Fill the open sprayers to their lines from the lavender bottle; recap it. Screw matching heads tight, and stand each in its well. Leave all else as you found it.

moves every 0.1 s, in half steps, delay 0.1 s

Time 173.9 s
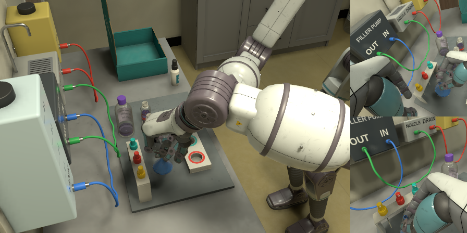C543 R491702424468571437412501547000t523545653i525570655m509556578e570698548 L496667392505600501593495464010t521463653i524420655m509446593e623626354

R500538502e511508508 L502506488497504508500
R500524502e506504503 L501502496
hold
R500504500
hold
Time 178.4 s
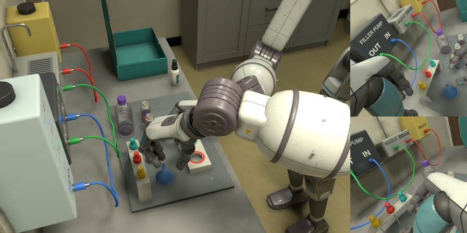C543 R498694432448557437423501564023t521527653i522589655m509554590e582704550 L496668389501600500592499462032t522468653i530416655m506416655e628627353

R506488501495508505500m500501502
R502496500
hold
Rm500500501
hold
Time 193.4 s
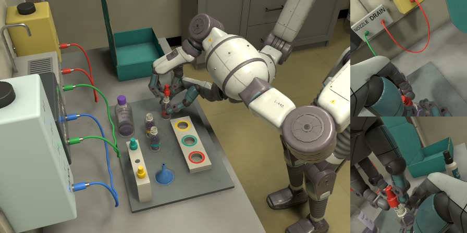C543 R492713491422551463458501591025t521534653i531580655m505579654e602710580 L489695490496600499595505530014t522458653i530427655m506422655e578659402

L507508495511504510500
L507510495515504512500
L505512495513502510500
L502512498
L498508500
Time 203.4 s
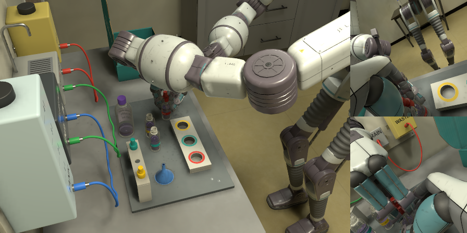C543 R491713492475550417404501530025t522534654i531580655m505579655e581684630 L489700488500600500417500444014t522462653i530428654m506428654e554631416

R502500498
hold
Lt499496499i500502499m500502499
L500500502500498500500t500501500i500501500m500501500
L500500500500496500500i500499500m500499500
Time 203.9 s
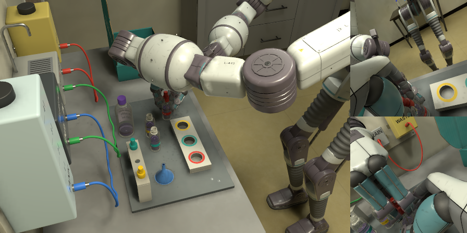C543 R491713492475550417404501529025t522534654i531580655m505579655e581683631 L489700488500600500417500445014t522462653i530427654m506427654e553630417

L500502498500494500500t500501500
R500502498500506500500 L500502500500472500500t500501500i500499500m500499500
R504502499500520500500 L500500502500430500500i500499500m500499500e539516437
R506500497500530500500 L500500500500398500500t500504500i500496500m500496500
R509500493500534500500e545556439 L503498496502384500500t500504500i500496500e573520393
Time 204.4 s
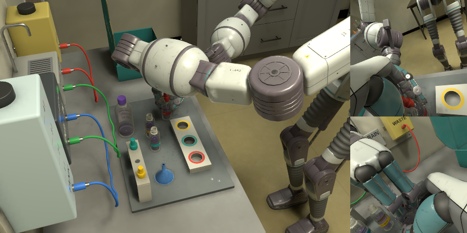C543 R491713492469550419407501537025t522534654i531580655m505579655e583686629 L489701488501600499438499421018t522464653i531425654m506426655e557632412

R507502493500534500500e539552437 L502498498504388503500t500502500i500496500
R505500497500532500500e535546436 L502498500504398503500t500499500
R505500497500530500500 L500500502504408503500t500498500m500498500
R505500497500526500500 L500500502504416503500m500497500
R505502497500524502500 L502502502504422501500m500497500
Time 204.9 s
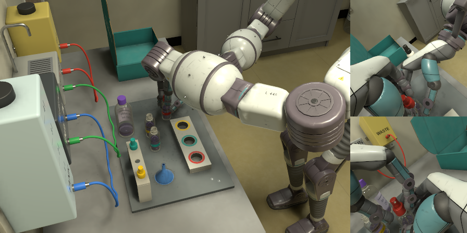C543 R492713492449551430420501559025t521534654i531580655m505579655e593697614 L489700488501600499523499403024t522466653i531421654m506422655e572634390

R503500496500524502500e521528446 L502500502502424500500t499500500i499499500m500497500e541538477
R505502497500526500500 L500500502502422502500i499498500e551588499
R503502496500526500500t501531489i499481494 L500502502500418502500e556620520
R503500496500526500500m501490496 L498498500500414502500i500499501e542604532
R503500494500528500500 L498498500498408502500
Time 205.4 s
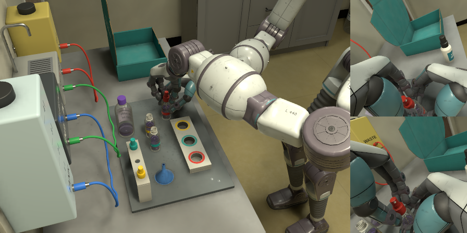C543 R492713492436551442434501575025t521534653i531580655m505579655e599705601 L489701488501600501579499439026t522466653i530419654m506418655e583647387

R505500495500530500500t501532489m501489496 L496498499498404502500
R505502495500532500500e514518423 L498502502498398502500
R503500494500532500500 L498500502498392502500e476556586
R501500494500524500500 L498500502498416502500
L498500502496458501500
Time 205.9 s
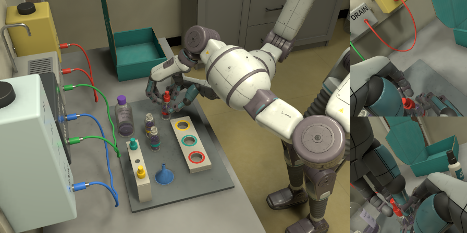C543 R492713491423551461455501589025t520534653i531580655m505580655e603710584 L488700488500600502598499520027t521466653i530419655m506418655e585664400

L500502498
hold
hold
Rt503531489
Li500502500m500501500
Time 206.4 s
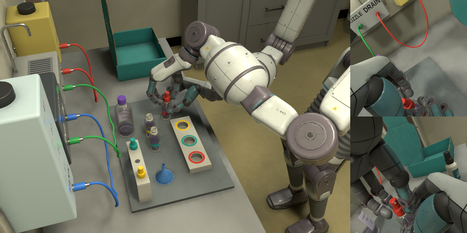C543 R492713491422551463457501590025t520534653i531580655m505580655e603710580 L488701488500600500595500530027t521466653i530419655m506418655e583667405

R500500500500502500500 Lt500497501i500505500m500504500
Lt500496501i500506500m500505500
Lt500496500i500506500m500505500
L500500500500502500500t500501500i500506500m500505500
Li500505500m500505500
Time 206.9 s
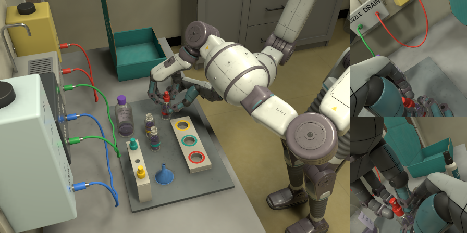C543 R492713491422551464458501591025t520534653i531580655m505580655e603710579 L488701488500600500596500530019t522463654i530425655m506424655e583667406

Li500501500m500505500
Lt500494499i500503499m500500499
L500500500500502498500t500491498
Lt500492499
L500500500500504500500i500504499m500501500
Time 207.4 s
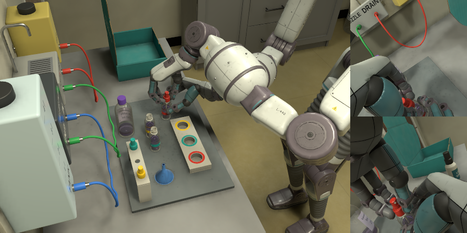C543 R492713491422551464458501591025t520534653i531580655m505580655e603710579 L488700488500600500596500528016t521463653i530427655m506426654e583666405

R500502502500490500500t504531489 L500502500500534500500m500502500
R499500504500476500500 L502504500500576500500i500505499e521460432
R497500506500468500500 L505504497500600500500t501494498i499505498
R497500506500468500500 L505502497502602500500t501493498i499506498m500502499
R497502506500472500500 L503504496504598501500t500492498m500503499
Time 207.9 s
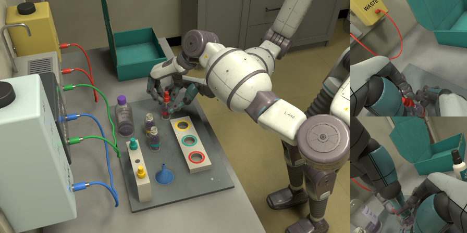C543 R492713491429551452445501583025t521534653i531580655m505580655e602708588 L489701488500600498597499478015t522462653i530427655m506426654e585660396

R497500506500474500500e481480566 L500502498504590501500t500491498i500507498e491440458
R497500506500474500500 L501502496502584500500i500508498e478434471
R495500505500476500500 L500502498502580498500
R495500505500476500500 L498502498502578498500
R497500506500476500500 L498502498502578498500
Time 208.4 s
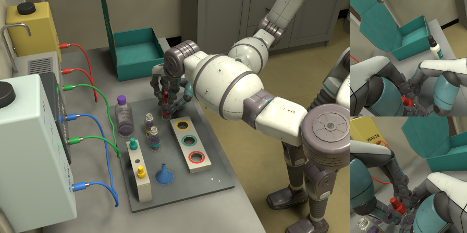C543 R492713491440551438428500569025t522534653i531580655m506579655e598703603 L489701488499600499556499417014t521461653i530428655m506427654e582645387

R495500505500474500500 L500502498500582498500
R495500505500474500500e470464560 L498502498500586498500
R495500505498472500500 L498502500500592498500
R493500505498470500500 L498502500500602498500
R493500505500466500500 L498502502498612498500e421474594
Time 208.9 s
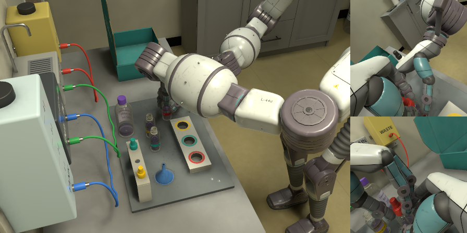C543 R492713491455550426415501552025t522534653i530580655m506579655e591696617 L489701487499600500485500401014t523462653i530428655m506427654e572642395

R493500505500464500500 L498502502498618498500e416456602
R493500505500464500500 L496502501498614498500e422448600
R496500501500476500500t501532489i499480493 L496500501498578498500t494492498
R498500500498488500500
L502502498498508500500t491495498i500504498m501504498
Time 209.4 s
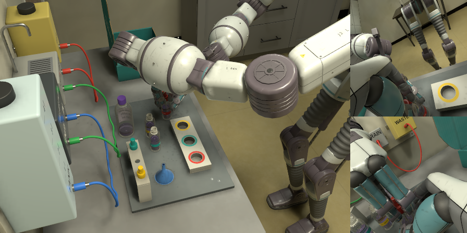C543 R491713493474550417405500530025t524535653i530581655m505578654e582684630 L489700488500600501417501444009t527458653i530431655m505426654e555634416

R503500494500498500500
Rt499532489i500478493
Lt495497499i500501500m500503499
L497502506498498500500t500499500i500499501m500501500
L497502504500496500500t500501500m500499500
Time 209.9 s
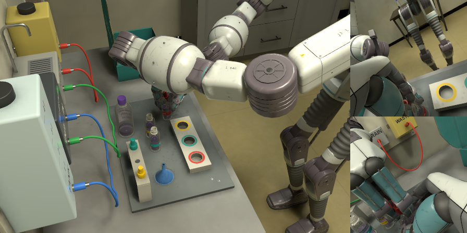C543 R491713492475550417404501529025t524535653i531581655m505579655e581684631 L489700487500600500417500444008t526458652i530433654m506426655e555634417

L498502502500496500500i500499500
L500502502500480500500t499502500i500499499
Rt498531489i499479493 L497502504500440500500i500498500m500499500
L497502504500402500500t498505500i500495500m500496500e556526417
L500500500502386500500t496509500i499488500m500493499
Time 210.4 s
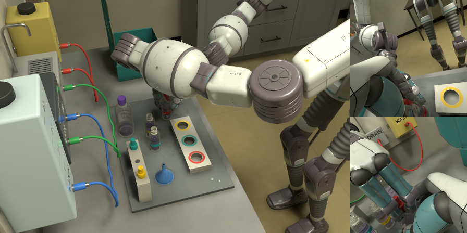C543 R491712492476550417404501529025t523535653i531581655m505579655e581683631 L489701488500600499435499424013t527460653i530430654m506423655e557635413

L500498500504386501500t496507500i499485500e576518401
Rt500531489i499478493m500487495 L500500500504396501500t496503501i499486500m500497500
L500498500504404503500i500494501
L500500502502410502500i500501501m499501501
L498500502502414502500t499499500i500504501e550526460
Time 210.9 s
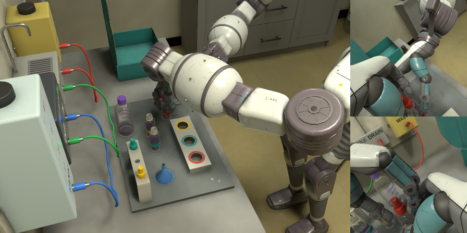C543 R491712492476550417404501528025t521535653i531581655m505580655e581683631 L489701488501600499520499402030t522467653i530414654m507419654e574639392

L496500501502420502500i500504500e552562485
L498504502502444502500m499497501
L498500500502474502500
L496498499
Lm500499500
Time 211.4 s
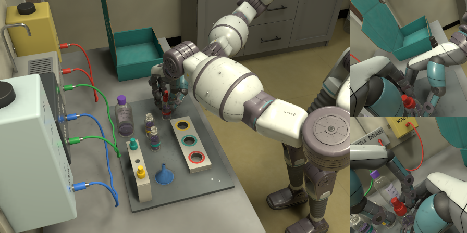C543 R491712492476550417404501528025t520535653i531581655m504580655e581683631 L489700488500600500562500422027t522466653i530418655m505418655e583647387

hold
hold
hold
L502504500
hold
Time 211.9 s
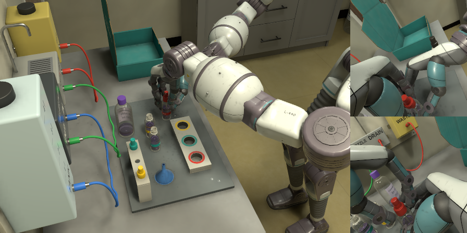C543 R491712492475550417404501529025t520535653i531581655m504580655e581683631 L489701488500600500562500422027t522466653i530418655m505418655e583647387

hold
Lm501499500
hold
hold
Lt500497500i500503500m500502500
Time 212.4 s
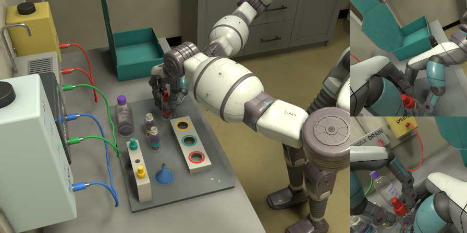C543 R491712492475550417404501529025t520535653i531581655m504580655e581683631 L489701488500600500562501422027t522466653i530418655m506418654e583648387

Lt500495500i500505500m500504500
Lt500495500i500505500
Rt503531489i499480493 L500500500500502500500t500495500i500506500m500504500
Lt499500500i500501500m500504500
L500500500500502500500m500504500
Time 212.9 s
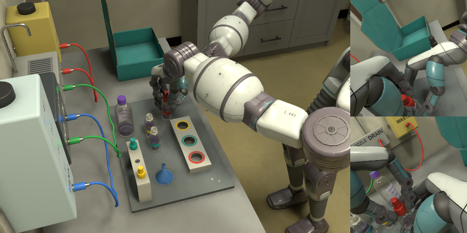C543 R491712492475550417404501529025t521535653i532581655m504580655e581683631 L489701488500600500562501421018t522462654i530423655m506423654e583648387

Lt500500499m500504500
L500500500498502500500m500505500
Lt500496499i500504499m499500500
L500500500500508500500t501492498i500506498m500500499
L500502498500532500500e485482504
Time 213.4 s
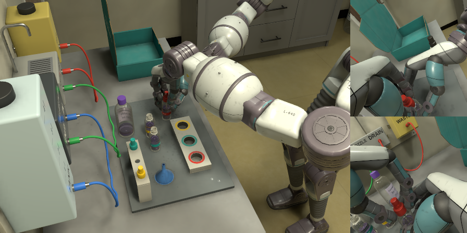C543 R491712492475550417404501529025t521535653i532580655m504580655e581683631 L489701488500600500560500420017t521462653i530423655m506426655e583647387

L500500498500560500500m500501499
L498500500500578500500t500494499
L500502502500586498500t498494499i500507499
L500500500498592498500t498493499
L500500500498600498500t497492498i500508498m501501500
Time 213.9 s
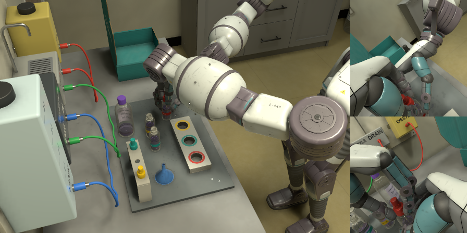C543 R491712492475550417404501529025t522535653i532580655m505579655e582683631 L489701488499600500508500400013t524459653i530424655m505427654e576644392

Rt502533488i498480493 L500502500498610498500t495493498e421474588
L498502502498616498500e416460598
L498502502498618500500t493494498m500503499e418448602
L498500502498592500500
Ri499479493m502488495 L500498502496548497500t492494498i500503499m500504498
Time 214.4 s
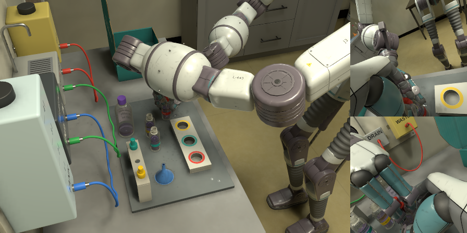C543 R491712492475550417404501529025t522535653i531580655m504579655e582684631 L489701488499600501424500435011t526458653i530428654m506425655e559637412

L500500500496514497500
hold
L500500500
Rt500524493i499485496m500491497 L500500502498492500500
Rt500507498i500496499m500497499 L499500504500454500500
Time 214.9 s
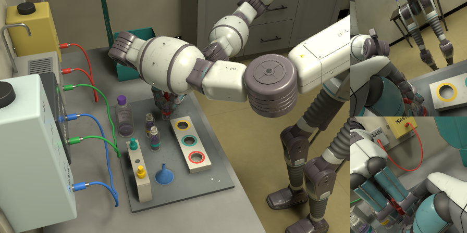C543 R491713492475550417404501529025t523534653i530580655m506578654e582684631 L489701487500600500417500444010t526457653i530428654m505425654e555634418

Rt500499500i500501500m500501500 L500500502500424500500e541520433
L502500498502440500500
Rt499499500i500499500m500500499 Li499500500m501507497
Rt499499500i500499500m500501500
R500502502500500500500t499497500i500501500m500503500 Lt497495498i500498500m501507497
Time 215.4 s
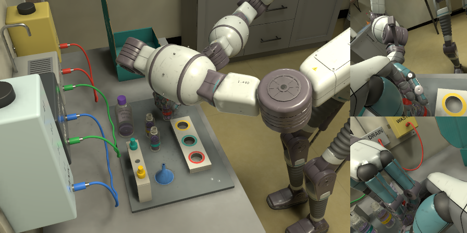C543 R491713492475550417404501529030t523532653i530584655m505580654e581684631 L489701487500600500444500417012t521458653i530429653m505423655e561637408

Rt499494500i500505499m501509500 Lt497494498i500499500
Rt499491500i500510499m501511500 Lt498496499i500498501m501506498
Rt499493500i499510499 Lt498498499i500500501m500505498
Rt499497500i499505500 Lt499499499m500504498
Ri499500500 Lt499498500
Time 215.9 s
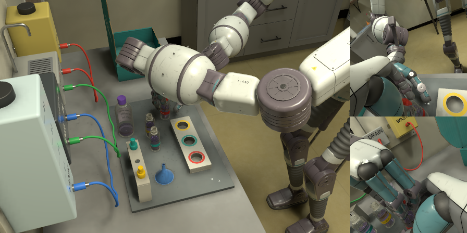C543 R492713492475550417404501529049t522523653i530594654m506592655e582684631 L489701488500600500443500418014t521460653i530427654m506424655e561637408

Ri500498500
Li500499500
L500498500
hold
hold
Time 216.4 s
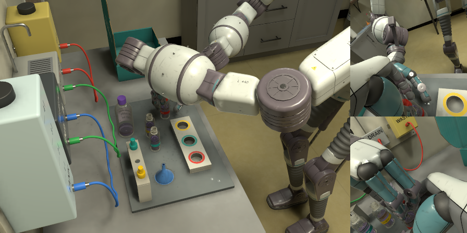C543 R492713492475550417404501529049t521524653i530593654m506592655e582684631 L489701488500600500443500418015t520461654i530427654m506424654e561637408

hold
R501496506 L500498500
R502492512 L500492500
R507484523 L500482500
R508478531502498500500 L500470500
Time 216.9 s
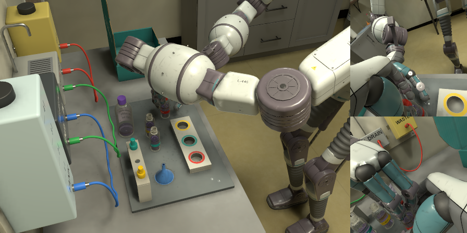C543 R492712493475550417404501529049t521524653i530593654m506592655e582683632 L489699488500600500443500418015t520461654i530427654m506424654e561637408

R506470533504490499500e477446549 L500456498
R498462530508482499500e452424556 L501444496500498500500
R487456518512472498500e426402555 L506444485500492500500t500495498i500501499
R483456508517466496500e411390544 L514454472500484498500t500494498i500502499
R478456501518464498500e409386532 L523472449500474498500t500494498m501504499
